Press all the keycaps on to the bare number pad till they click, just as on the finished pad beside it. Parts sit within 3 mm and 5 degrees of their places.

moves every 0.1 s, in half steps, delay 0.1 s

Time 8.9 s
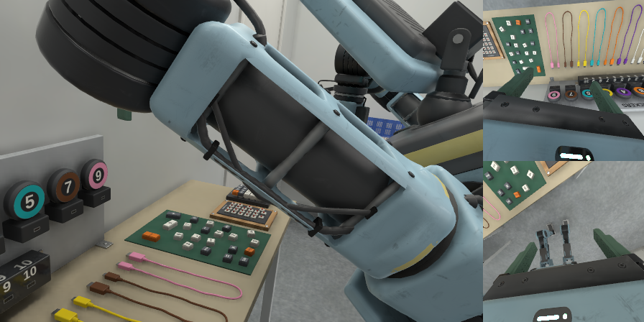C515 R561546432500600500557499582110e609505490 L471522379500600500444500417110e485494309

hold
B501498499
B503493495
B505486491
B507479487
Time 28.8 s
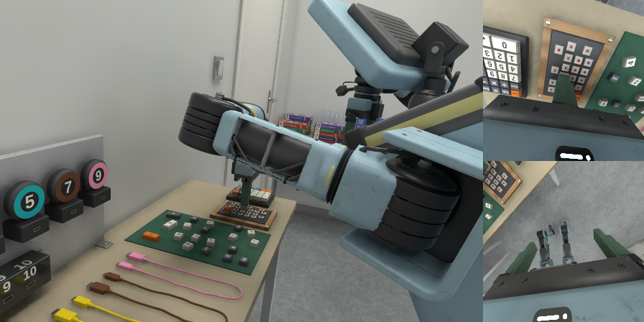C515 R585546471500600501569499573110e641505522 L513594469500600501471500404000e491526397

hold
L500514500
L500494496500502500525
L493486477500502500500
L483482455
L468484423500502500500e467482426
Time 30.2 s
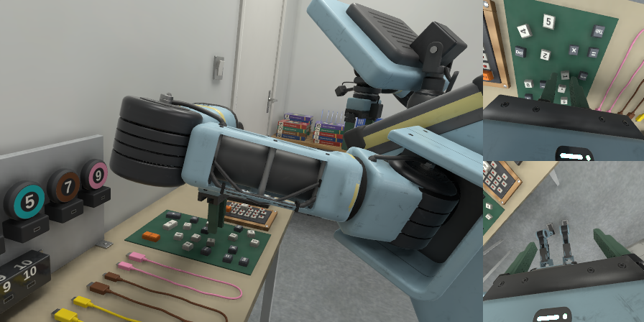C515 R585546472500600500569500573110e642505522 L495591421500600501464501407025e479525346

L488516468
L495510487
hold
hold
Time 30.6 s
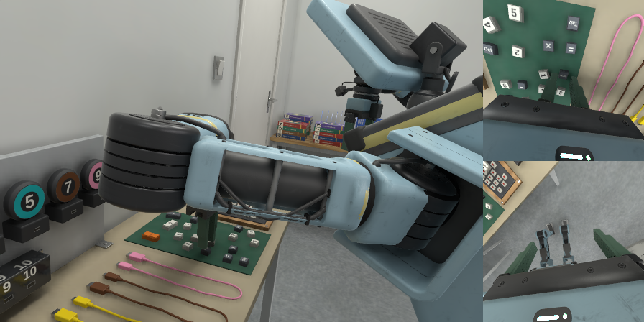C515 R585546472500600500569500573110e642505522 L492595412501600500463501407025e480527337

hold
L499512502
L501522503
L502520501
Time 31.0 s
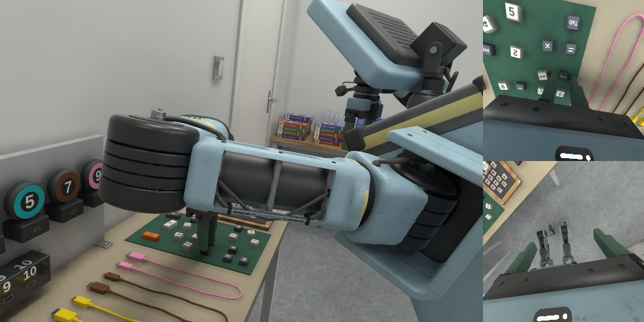C515 R585546472500600500569500573110e642505522 L492596412501600500463500407025e480528337

L500514500
hold
hold
L500500500500502500475
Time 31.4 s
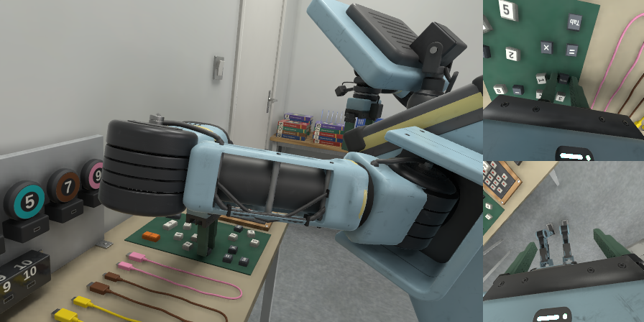C515 R585546472500600500569499573110e642505522 L492599412501600500463500407025e480529338

hold
hold
hold
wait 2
L499484502500496500500
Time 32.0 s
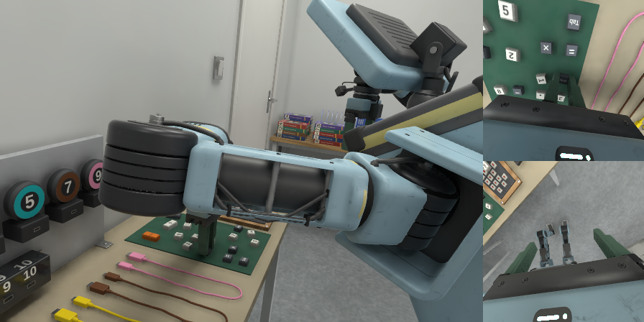C515 R585546472500600500569500573110e642505522 L492599412501600500462500407017e480529338

L500470504500490500500
L504464515500472500500
L509464530500448500500e498478530
L512472542499424502500e497476547
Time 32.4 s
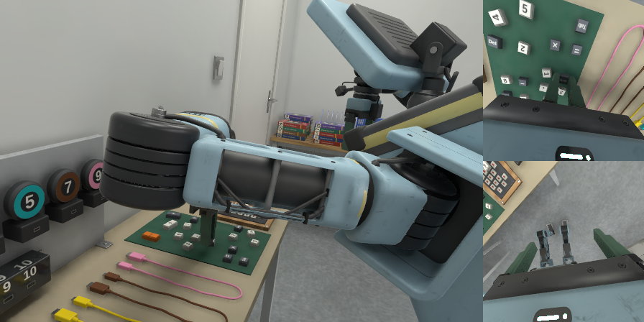C515 R585546472500600501569499573110e642505522 L493593415501600500477500403017e480527339

L515484550500408500500e497478551
L516494553500400500500e498484558
L516496553500398500500e500486559
L516500553500398500500e502488555
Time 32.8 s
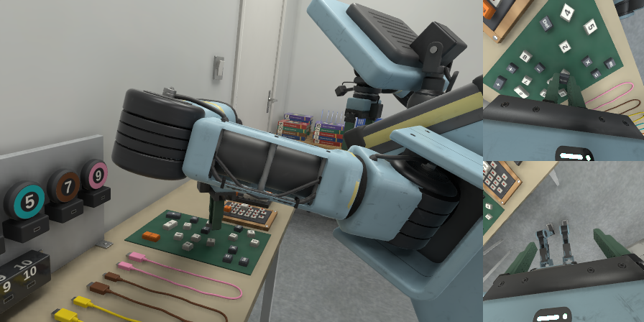C515 R585546472500600501569499573110e642505522 L496589425500600500544500410017e479523350

L513502554502398501500e504488554
L515500555502398501500
L516500553500398500500
L516500553500398500500
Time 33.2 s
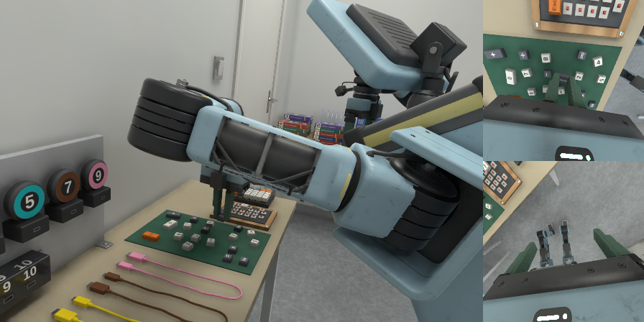C515 R585546472500600501569499573110e641505522 L499589437500600500594500466017e480520363

L516500553500398500500e513486554
L516500553500398500500e517482556
L514500552500400500500
L516502553502400501500
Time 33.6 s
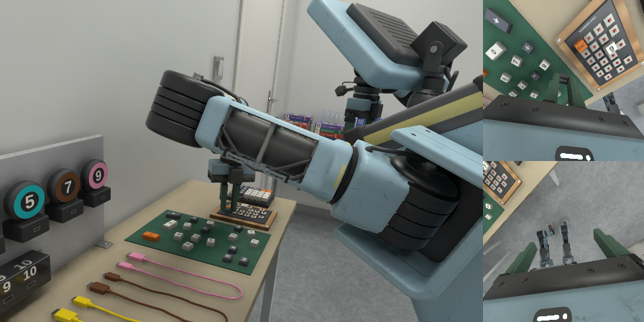C515 R585546472500600501569499573110e641505522 L502590449500600500591500540017e483518375

L514502552502402501500
L513504545500414500500
L511506535500432500500
L507508523500454500500e513496525
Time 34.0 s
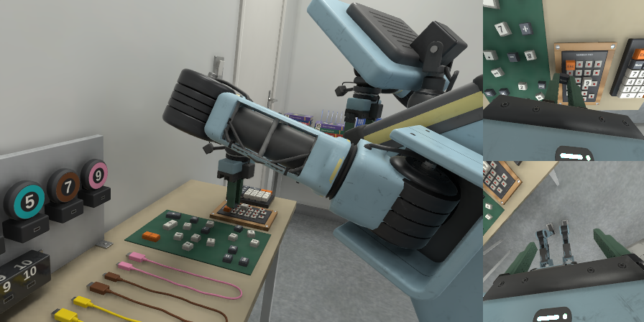C515 R585546472500600500569499573110e642505522 L505590459500600500546500589017e487517386

L503506512500474500500e509494515
hold
hold
L500502500500500500500
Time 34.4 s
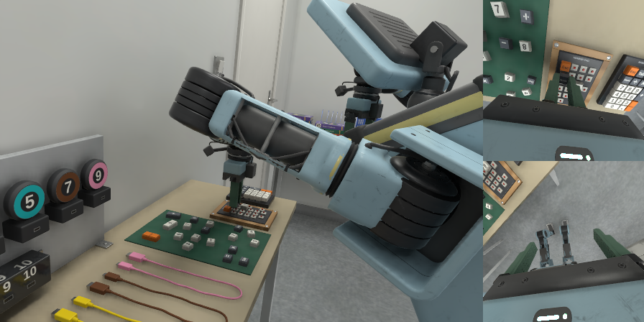C515 R585546472500600500569500573110e642505522 L506591462500600500530500595017e489516389

hold
L500502500
L498510499
L498518499
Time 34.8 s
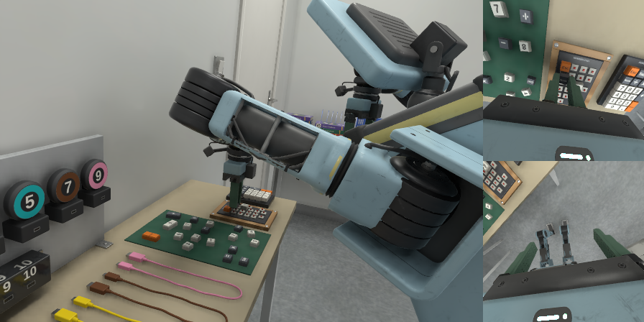C515 R585546472500600500569500573110e642505522 L506592462500600500530500595017e489517390

L498516499
L500510500
L500506500
hold
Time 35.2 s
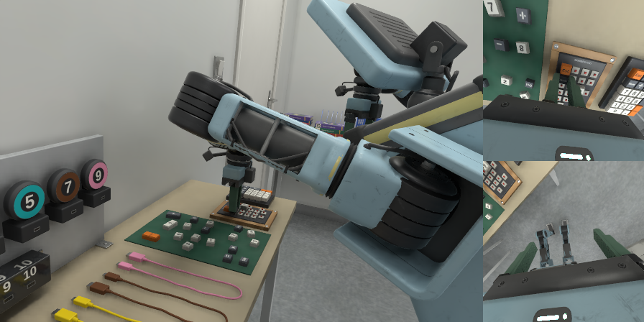C515 R585546472500600500569500573110e642505522 L506595462500600500530500595017e489518390

hold
L500502500500498500510
L500502500500498500507
L500502500500500500500
hold
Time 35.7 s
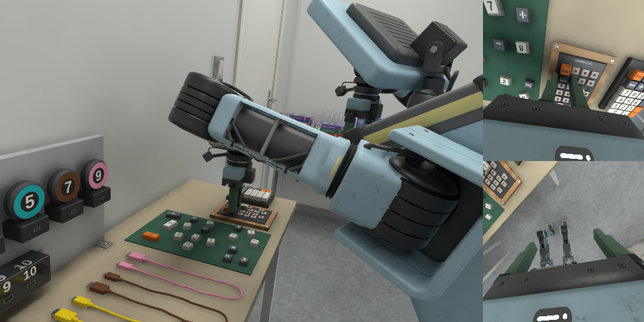C515 R585546472500600500569500573110e642505522 L506595462500600500530500596024e489518390

L500494500
L500486500
L500484500
hold
hold
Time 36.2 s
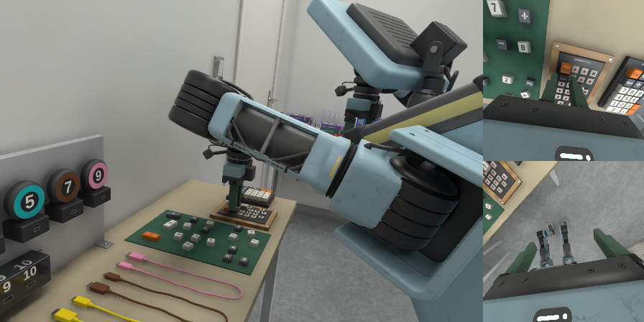C515 R585546472500600500569500573110e642505522 L506593462500600500530500595024e489517390

hold
L500498500500500500476
hold
hold
hold
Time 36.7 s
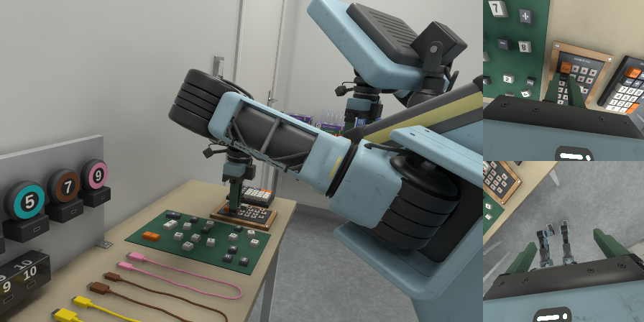C515 R585546472500600500569500573110e642505522 L506592462500600500530500595010e489517389

hold
hold
L500506500
L500516500
L500524500
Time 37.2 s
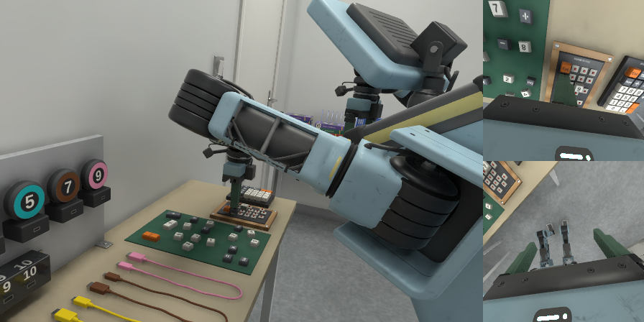C515 R585546472500600500569500573110e642505522 L506593462500600500530500595000e489517389

L500530500
L500536500
hold
hold
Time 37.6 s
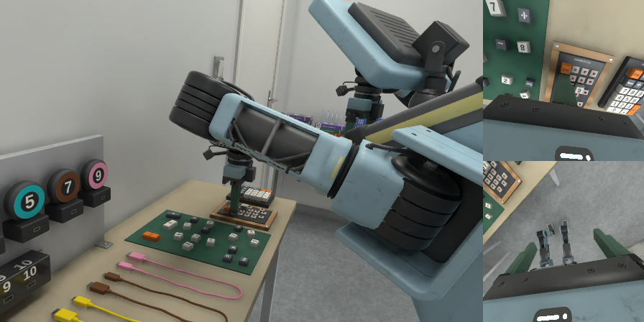C515 R586546471500600501569499573110e642505522 L506594462499600501530499595000e489518390

L500514500
L496494498498500499525
L479486484500496500500
L456482465500490500500
L424488440500482500500e476488430
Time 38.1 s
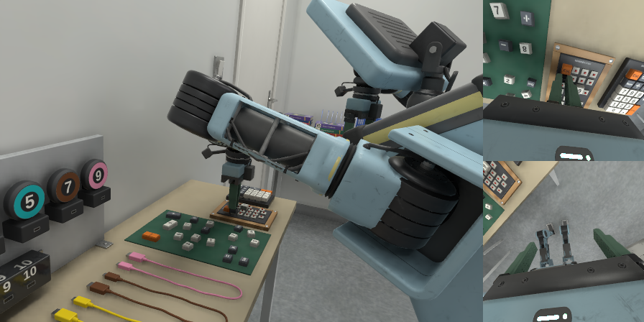C515 R585546472500600500569500573110e642505522 L504592461500600500529500596015e488517388

L402496424500476500500
L402506424500476500500
L421516437500480500500
L447518457500486500500
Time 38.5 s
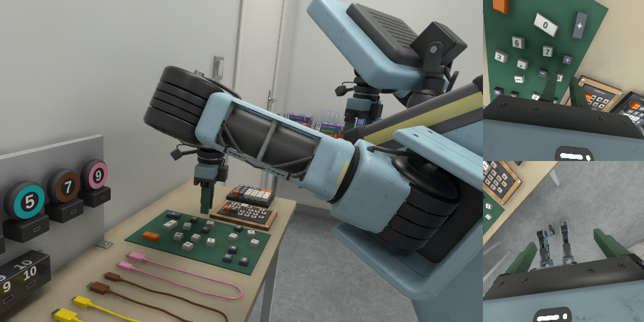C515 R585546472500600500569500573110e642505522 L486591446500600500513500599025e483517372

L469516476
L486510492500498500500
L496504498
hold
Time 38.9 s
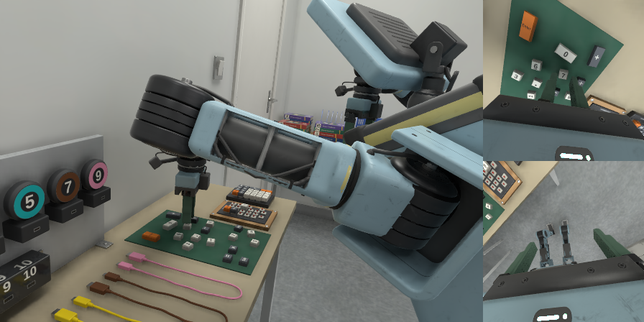C515 R585546472500600500569500573110e642505522 L478595439500600500507500600025e481520365

hold
L500510500
L500522500
L500522500
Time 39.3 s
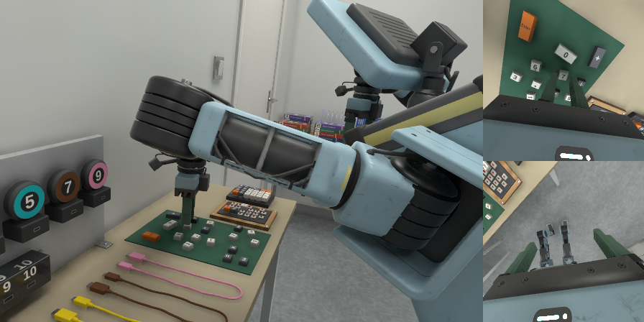C515 R585546472500600500569500573110e642505522 L478596439500600500507500600025e481520365

L500514500
L500506500
hold
L500502500500500500475
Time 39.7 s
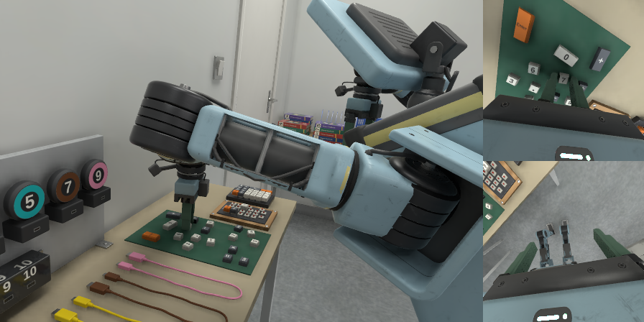C515 R585546472500600500569500573110e642505522 L478599439500600500507500600025e480522366

hold
L500500500
hold
hold
hold
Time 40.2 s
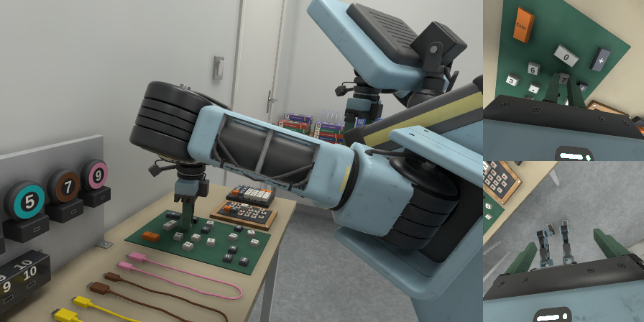C515 R585546472500600500569500573110e642505522 L478599439500600500507500600017e480522366

L502484501
L508470506
L526462516500506500500
L546464529498510499500e511474529
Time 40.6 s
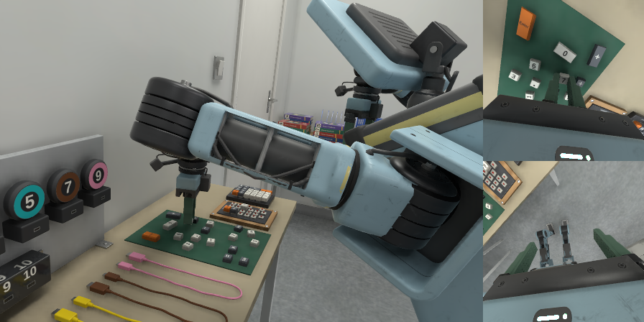C515 R585546472500600500569499573110e642505522 L479595440500600501507499600017e481520365

L567474542497514501500e517472547
L582484552500518500500
L588494554500518500500
L586500553500518500500
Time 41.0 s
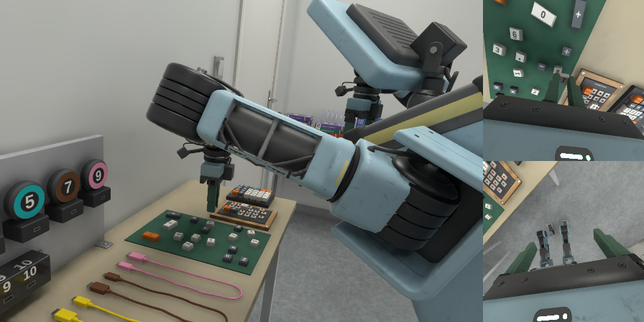C515 R585546472500600500569499573110e642505522 L494590450500600500519500598017e484516375

L574506546500516500500
L558508537501512498500
L537506525501506498500
L520506513500504500500
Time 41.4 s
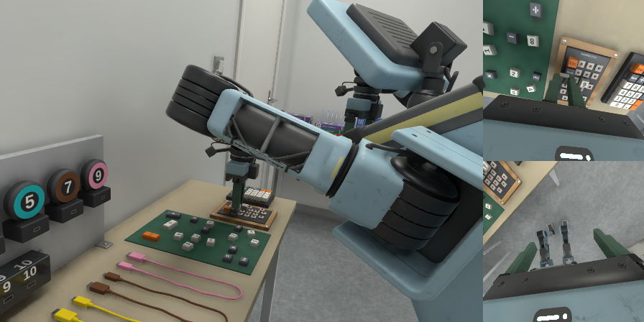C515 R585546472500600500569499573110e642505522 L509591459500600500529500596017e488516387

L508504506
hold
hold
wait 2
L500510500
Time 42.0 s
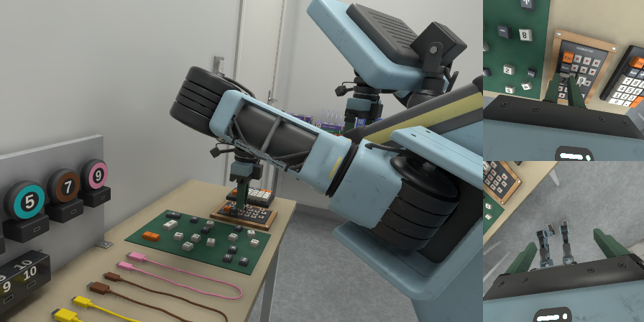C515 R585546472500600500569500573110e642505522 L511591460500600500530501595017e489516390

L499518497
L498518499
L500510500
L502504501
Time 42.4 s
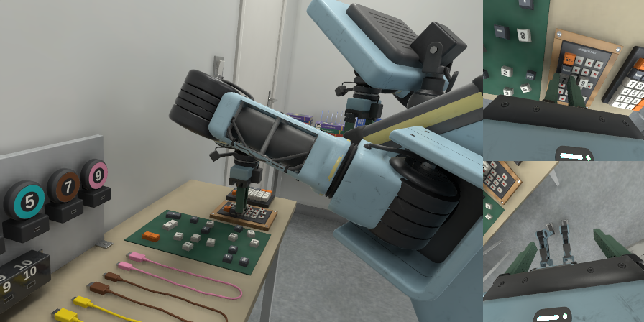C515 R585546472500600500569500573110e642505522 L510594460500600499530501595017e489518390

L500502500
hold
hold
L500500500500500500510
L500500500500500500507
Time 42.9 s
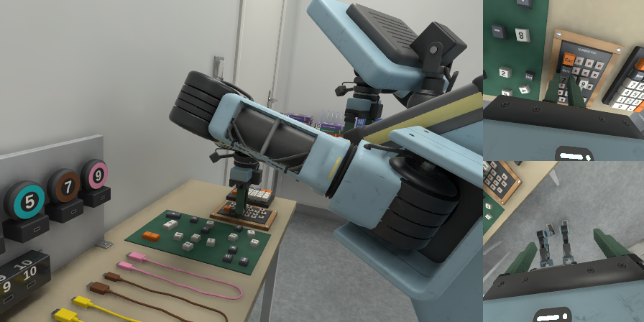C515 R585546472500600500569500573110e642505522 L511595460500600499530501595017e489518390

hold
hold
L500498500
L500490500
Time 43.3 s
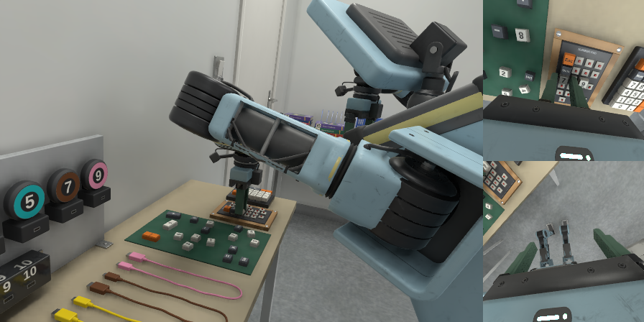C515 R585546472500600500569500573110e642505522 L511595460500600499530501595024e489518390

L500484500
L500488500
hold
hold
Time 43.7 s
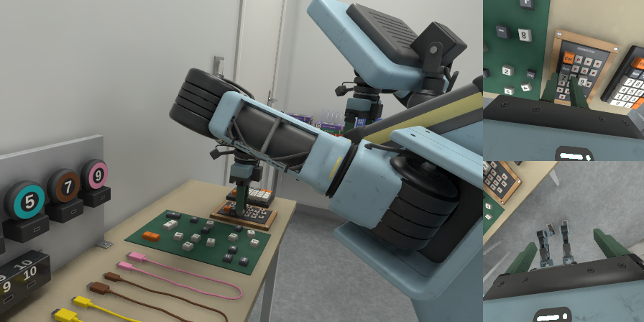C515 R585546472500600500569500573110e642505522 L511592460500600500530501595024e489517390

L500500500500500500476
hold
hold
hold
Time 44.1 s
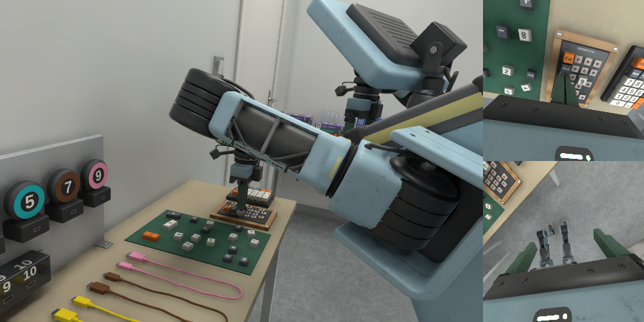C515 R585546472500600500569500573110e642505522 L511592460500600500530500595000e489517390

hold
L499510502
L499520502
L500526500e500508504
L500532500e500508504
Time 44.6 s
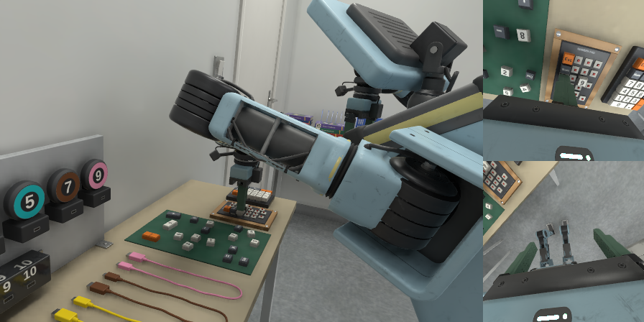C515 R585546472500600501569500573110e642505522 L511594460500600500530500595000e489518390

L500534500
hold
hold
hold
L498512499
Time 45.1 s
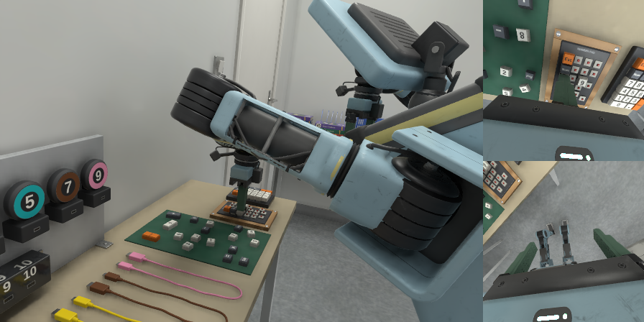C515 R585546471500600501569499573110e641505522 L511594460499600500530500595000e489517390

L497494497501500498525
L486486487501498498500
L471482472500496500500
L451486452500494500500
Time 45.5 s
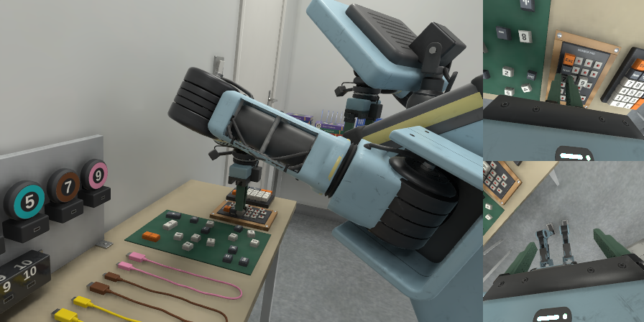C515 R585546472500600500569500573110e642505522 L509592459500600500529500596018e488516388

L433490438500492500500
L424494429500490500500e476496420
L420498423500490500500e480498412
L420502423500490500500
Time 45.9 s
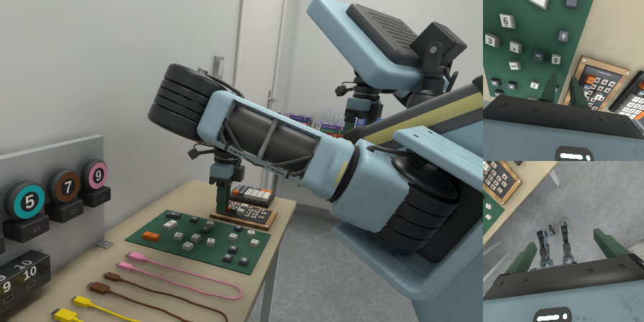C515 R585546472500600500569500573110e642505522 L496590447500600500524500597025e483515373

L422506424500490500500
L432512435499492502500
L446518448499494502500
L464520467498496499500
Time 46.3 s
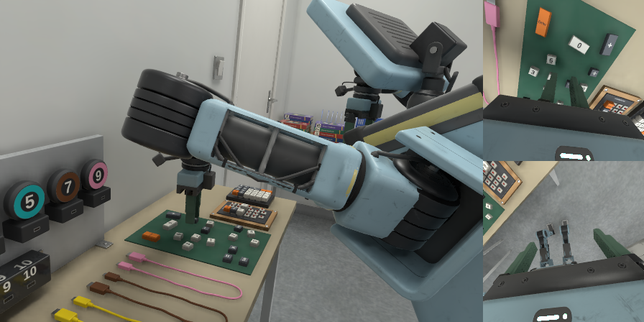C515 R585546472500600500569500573110e642505522 L480591431500600501517499599025e480518356

L479516482498496499500
L492510492
hold
hold
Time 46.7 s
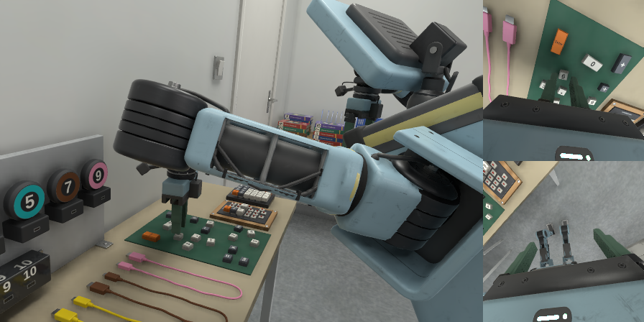C515 R585546472500600500569500573110e642505522 L475595425500600500514500599025e480520352

hold
L499510502
L499520502
L500522500e499502506
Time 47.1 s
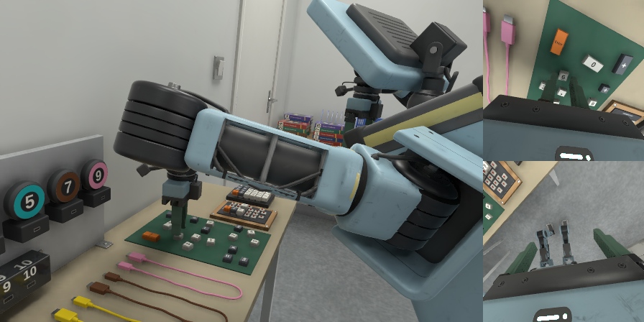C515 R585546472500600500569500573110e642505522 L475596426500600500514500599025e480521352

L500516500
L502506501502502501500
hold
L500500500500500500500
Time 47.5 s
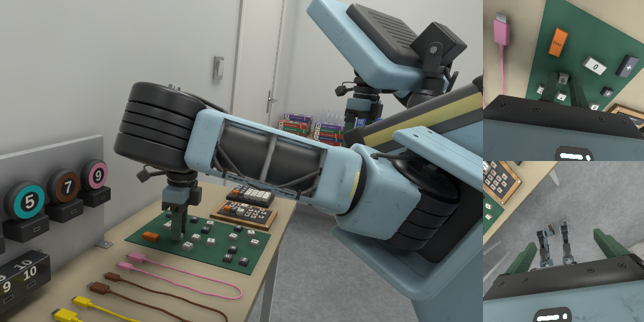C515 R585546472500600500569500573110e642505522 L475599426500600500515500599025e480521352

L498500499500500500475
hold
L500500500
hold
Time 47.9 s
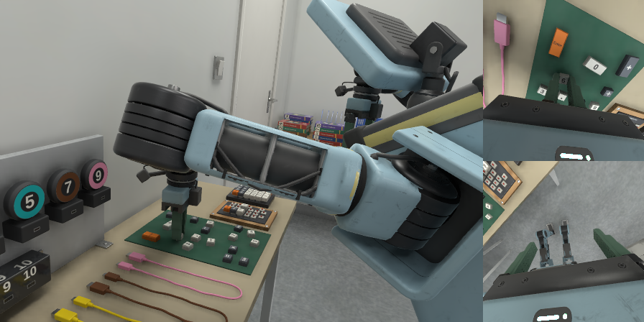C515 R585546472500600500569499573110e642505522 L475599426500600500515500599017e480521352

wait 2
L502484501
L508470508
L525462527500502500500
L548464545500504500500
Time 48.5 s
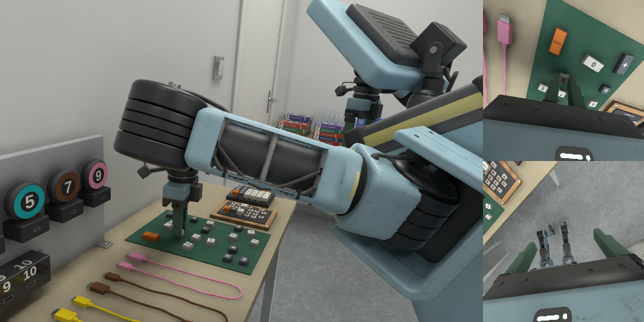C515 R585546472500600500569499573110e642505522 L475596426500600500515500599017e480520352

L569472566500508500500
L585484581500510500500e514480587
L588494587500508500500e520484598
L590496588500508500500e525488596
